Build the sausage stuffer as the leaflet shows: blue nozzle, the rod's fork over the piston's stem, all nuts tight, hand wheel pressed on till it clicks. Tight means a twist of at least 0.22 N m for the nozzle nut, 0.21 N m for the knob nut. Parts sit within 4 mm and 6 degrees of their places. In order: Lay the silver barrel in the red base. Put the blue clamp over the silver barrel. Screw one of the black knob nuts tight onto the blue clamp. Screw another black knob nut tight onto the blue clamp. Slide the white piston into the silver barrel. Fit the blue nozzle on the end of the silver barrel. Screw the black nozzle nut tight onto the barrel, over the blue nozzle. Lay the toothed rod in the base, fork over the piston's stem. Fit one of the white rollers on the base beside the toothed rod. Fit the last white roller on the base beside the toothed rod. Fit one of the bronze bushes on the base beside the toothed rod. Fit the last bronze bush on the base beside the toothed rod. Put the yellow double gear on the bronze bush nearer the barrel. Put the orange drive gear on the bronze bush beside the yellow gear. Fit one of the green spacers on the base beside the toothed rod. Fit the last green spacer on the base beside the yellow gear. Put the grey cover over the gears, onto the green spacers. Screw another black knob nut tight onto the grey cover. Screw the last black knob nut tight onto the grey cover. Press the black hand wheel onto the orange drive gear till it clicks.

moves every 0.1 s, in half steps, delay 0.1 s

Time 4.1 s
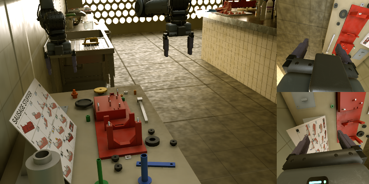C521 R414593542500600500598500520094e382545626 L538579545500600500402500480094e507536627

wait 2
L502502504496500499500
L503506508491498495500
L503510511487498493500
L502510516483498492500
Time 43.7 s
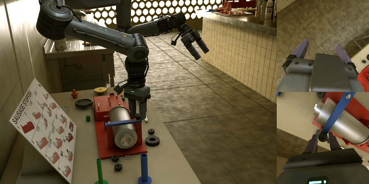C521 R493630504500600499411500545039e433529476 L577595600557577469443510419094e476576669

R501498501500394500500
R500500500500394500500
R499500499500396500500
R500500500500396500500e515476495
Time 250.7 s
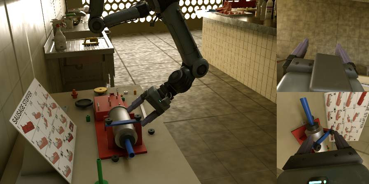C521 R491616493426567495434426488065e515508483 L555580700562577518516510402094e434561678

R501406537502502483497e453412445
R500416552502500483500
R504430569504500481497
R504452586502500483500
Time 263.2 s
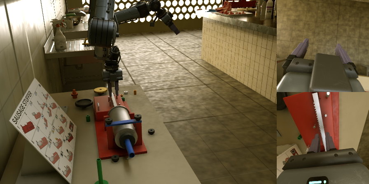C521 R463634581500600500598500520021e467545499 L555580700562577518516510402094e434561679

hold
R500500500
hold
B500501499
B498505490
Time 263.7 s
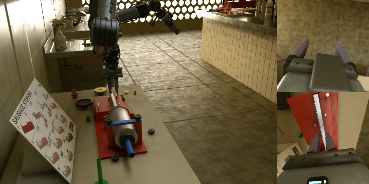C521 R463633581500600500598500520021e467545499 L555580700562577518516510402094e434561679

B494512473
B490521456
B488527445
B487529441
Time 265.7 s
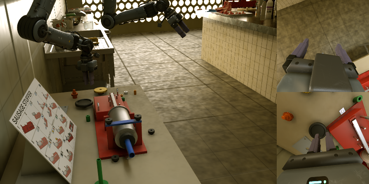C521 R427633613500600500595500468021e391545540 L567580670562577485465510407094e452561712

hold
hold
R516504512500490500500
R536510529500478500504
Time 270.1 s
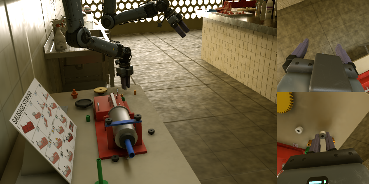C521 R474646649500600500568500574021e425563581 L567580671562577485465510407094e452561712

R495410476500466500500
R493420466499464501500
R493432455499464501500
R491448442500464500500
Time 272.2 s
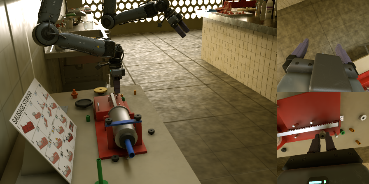C521 R466639596500600500480500598021e400553549 L567580671562577485465510407094e452561712

R503510500
R501510501
R501510501
R501512499
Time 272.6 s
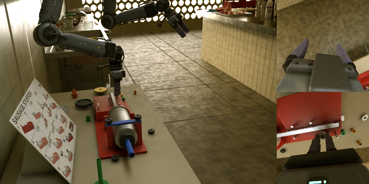C521 R466641596500600500480500598021e401553548 L567580671562577485465510407094e452561712

R501512501
R501510501
R501510499
R501512499
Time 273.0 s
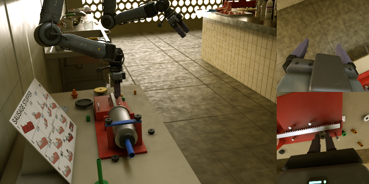C521 R466644596500600500480500598021e402553548 L567580671562577485465510407094e452561712

R500512500
R500510500
hold
R500504500
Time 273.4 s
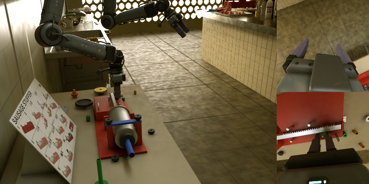C521 R466646596500600500480500598021e403553547 L567580671562577485465510407094e452561712

hold
hold
R500500500
hold
hold
hold
R500500500500500500510
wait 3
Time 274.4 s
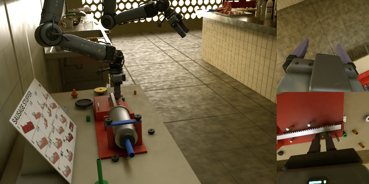C521 R466646596500600500480500598031e403553547 L567580671562577485465510407094e452561712

hold
hold
R500486500
R501466501500502500500
R498444514500508500500
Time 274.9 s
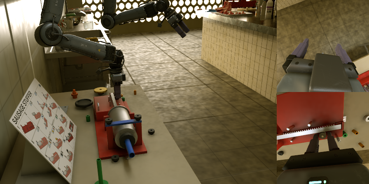C521 R466642596500600500481500598031e401553548 L567580671562577485465510407094e452561712

R491434530500516500500
R485448554500526500500
R483468577500534500503
R480484591500536500500
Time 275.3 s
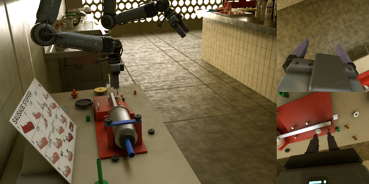C521 R464631605500600500496500600031e396554556 L567580670562577485465510407094e452561712

R477494594500536500500
R476502593500538500500
R477510591500538500500
R480524580500536500500
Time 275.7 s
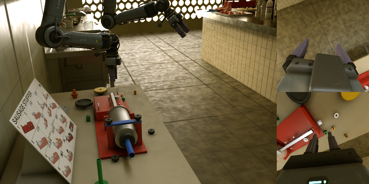C521 R458631628500600499528500596034e406557557 L567580671562577485465510407094e452561712

R484540567501536501503
R487564546501534501500
R492582529501532499500e529510527
R496570513501520499500e523506519
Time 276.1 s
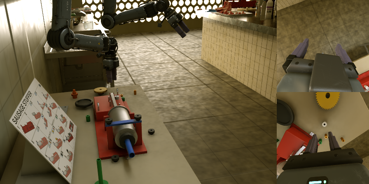C521 R455642638500600499549501587037e414560564 L567580671562577485465510407094e452561712

R499544504500508500500
R499520501
R500506500
hold
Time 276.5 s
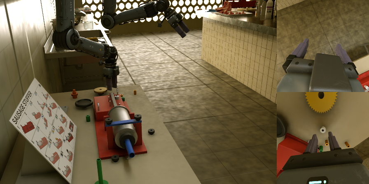C521 R455651640500600499555500583037e416561566 L567580671562577485465510407094e452561712

hold
R500518500503500500500
R500536500
R500540500
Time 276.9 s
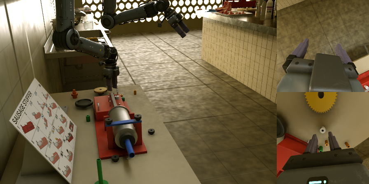C521 R455655639500600500555500583037e416561567 L567580670562577485465510407094e452561712

R501536501
R500530500
R499522499
R500512500
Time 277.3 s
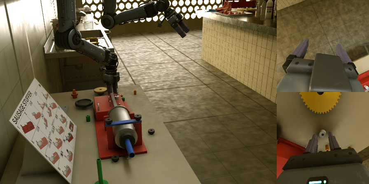C521 R455661639500600500555500583037e418562570 L567580671562577485465510407094e452561712

hold
hold
R499500499500500500472
hold
hold
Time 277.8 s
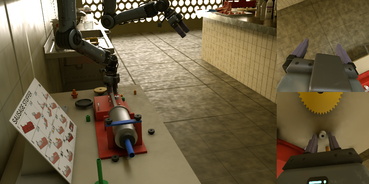C521 R455662640500600501555499583037e418562570 L567580671562577485465510407094e452561712

hold
hold
hold
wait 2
R500482500
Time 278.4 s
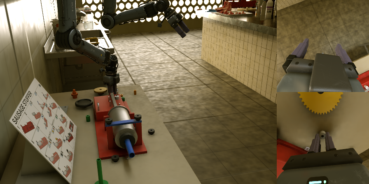C521 R455662639500600501555499583020e418562570 L567580671562577485465510407094e452561712

R501460499
R503436491500492500500
R502416483500486500500
R506402473500480500500
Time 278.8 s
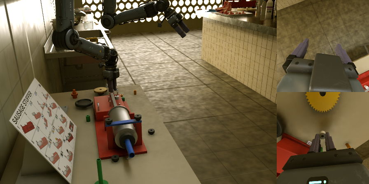C521 R455648638500600501551499586020e414560564 L567580671562577485465510407094e452561712

R509400464500474500500
R513412446500472500500
R516428427499470501500
R520454409497470500500
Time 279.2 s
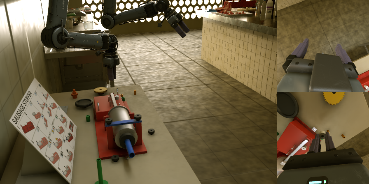C521 R458629626500600502532498595020e402556557 L567580670562577485465510407094e452561712

R524476399499472499500
R526490393499472499500
R524498393499474501500
R525500392497474500500e465498558
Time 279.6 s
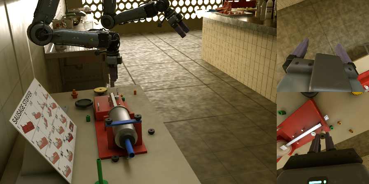C521 R464626603500600501511499599020e387553563 L567580670562577485465510407094e451561712

R525502392497474500500e488506560
R525506389497474500500e506512563
R520516398500476500500e521516547
R519538413500476500500e530510479
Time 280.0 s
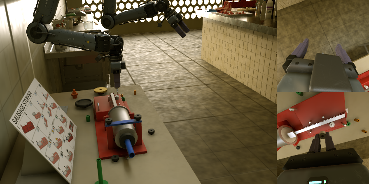C521 R469628578501600501489499599020e387555576 L567580671562577485465510407094e452561712

R518556429499478501500e532500423
R510552457e519494422
R502538486500496500500e508494450
R500522500e501496476
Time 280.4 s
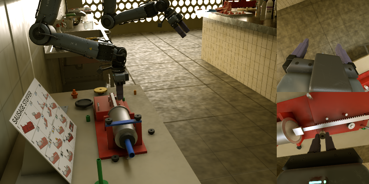C521 R471638570499600500481500598020e392554562 L567580670562577485465510407094e452561712

hold
hold
hold
hold
R501504501
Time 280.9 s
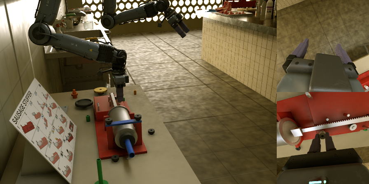C521 R471639570500600500481500598020e392554561 L567580671562577485465510407094e452561712

R501508501
R501510501
R500510500
R500512500
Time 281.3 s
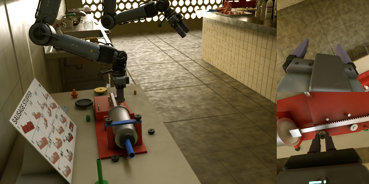C521 R471641570499600500481500598020e393554560 L567580671562577485465510407094e452561712

R503512500500500497500
R503510500
R501510499
R500510500
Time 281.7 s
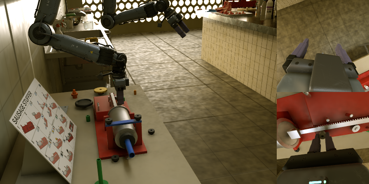C521 R471644570501600500481500598020e393553557 L567580671562577485465510407094e452561712

R500510500
R500512500
R500510500
hold
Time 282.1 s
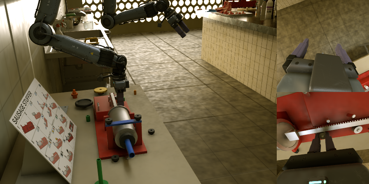C521 R471646570501600500481500598020e394553556 L567580671562577485465510407094e452561712

hold
R500500500500500500511
hold
hold
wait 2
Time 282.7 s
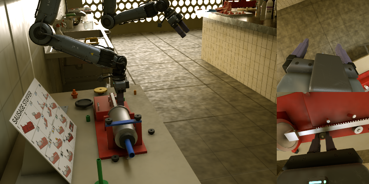C521 R472646570501600500481500598031e394553556 L567580671562577485465510407094e452561712

hold
R500484500
R500466503500502500500
R498448517500506500500
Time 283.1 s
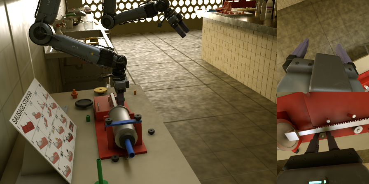C521 R472642570501600500481500598031e392553558 L567580670562577485465510407094e452561712

R497438535500514500500
R496448562500522500500
R497466585500528500500
R499482598499532501500
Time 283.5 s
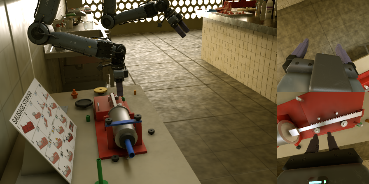C521 R471632580501600500493500600031e388554568 L567580671562577485465510407094e452561712

R499492600499532501500
R497496602500530500500
R495500602503530500500
R495502602503530500500
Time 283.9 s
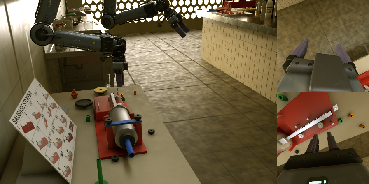C521 R470630602501600499517500598031e393555563 L567580671562577485465510407094e452561712

R496506601500530500500
R496518595500532500500
R496534589503532500500
R498558569503530500500
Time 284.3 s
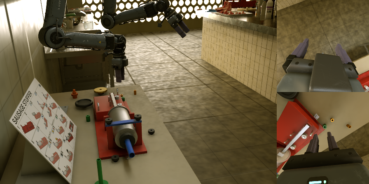C521 R469633624500600500541500591031e406559564 L567580671563577485465510407094e452561713

R499576545500526500500e542512526
R499566521500516500500e529508519
R499542507501508499500e513504510
R499520501e503502506
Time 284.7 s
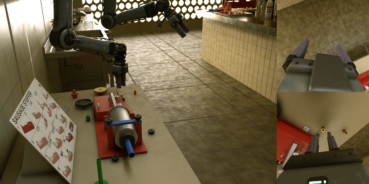C521 R469647633500600500555500583031e413561569 L567580671562577485465510407094e452561712

R500506500501500501500e499500501
hold
hold
R497518500
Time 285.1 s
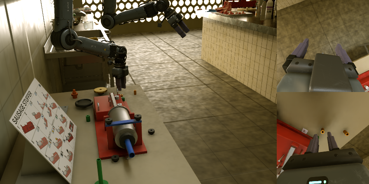C521 R469649633500600500556500583031e413561569 L567580671562577485465510407094e452561712

R497536500
R500540500
R501536501
R500530500
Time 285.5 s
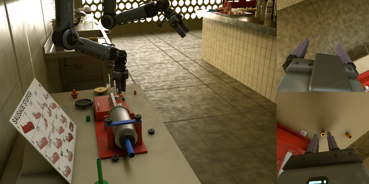C521 R469657633500600500556500583031e415562571 L567580671562577485465510407094e452561712

R500522500
R500510500
hold
R500500500
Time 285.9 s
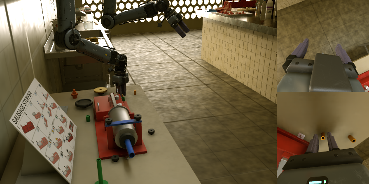C521 R469660633500600500556500583031e416562572 L567580671562577485465510407094e452561712

R500500500500500500469
R500500500
hold
hold
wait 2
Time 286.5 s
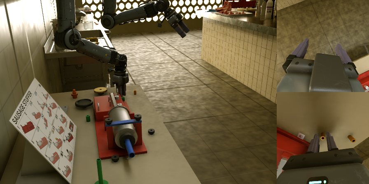C521 R468660633500600500556500583013e416562572 L567580671562577485465510407094e452561712

hold
hold
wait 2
R500484500
R500464500500498500500
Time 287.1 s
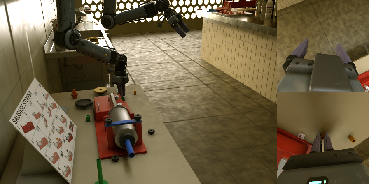C521 R469658633500600500556500583012e416562572 L567580671562577485465510407094e452561712

R498442493500492500500
R497422483500486500500
R495410473500478500500
R493410461499470501500
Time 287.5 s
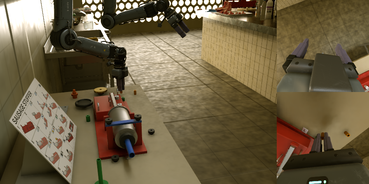C521 R468642630500600501546499589012e410560565 L567580671562577485465510407094e452561712

R491426442499466501500
R486446424500466500500
R482468409500466500500
R481484400497468500500
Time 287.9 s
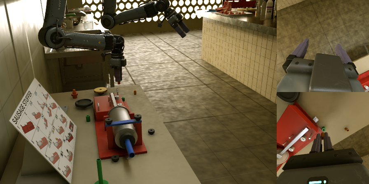C521 R465629614500600501522499597012e395555560 L567580670562577485465510407094e452561712

R483494399497470500500
R484500397500470500500e446478507
R483502399500470500500e455482516
R483502399499470501500e465486517
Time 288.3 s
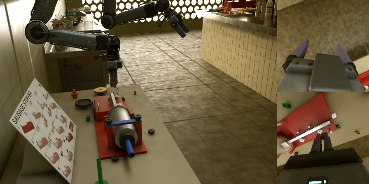C521 R462629591501600501499499600012e383550561 L567580670562577485465510407094e452561712

R481508403499472501500e477488504
R485514411500474500500e491490478
R490522444500484500500e500492465
R496528477499494501500e505492466
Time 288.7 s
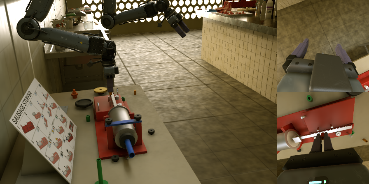C521 R459631574500600500482500598012e380548558 L567580670562577485465510407094e452561712

R500520497e504494479
Re500498492
hold
hold
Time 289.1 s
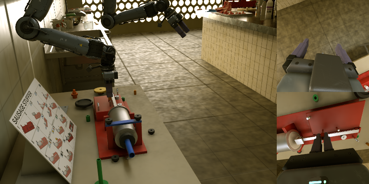C521 R458634573500600500480500598012e381547556 L567580671562577485465510407094e452561712

hold
R500504500
R501508501
R503510500
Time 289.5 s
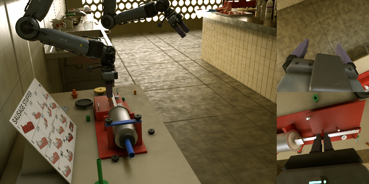C521 R459635573500600500480500598012e382547556 L567580671562577485465510407094e452561712

R500512500
R500512500
R500510500
R501510501
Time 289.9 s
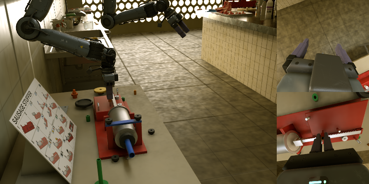C521 R458638573500600500480500598012e382547554 L567580671562577485465510407094e452561712

R500512500
R501512499
R501510499
R501510499
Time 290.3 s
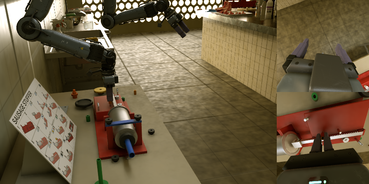C521 R458641573500600500480500598012e383547553 L567580671562577485465510407094e452561712

R501510499
R501510499
R501510499
R501512499499500499500
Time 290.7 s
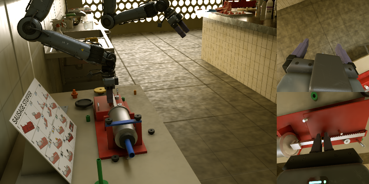C521 R458643573500600500480500598012e384547552 L567580671562577485465510407094e452561712

R501510499
hold
R501502499
hold
hold
R500500500
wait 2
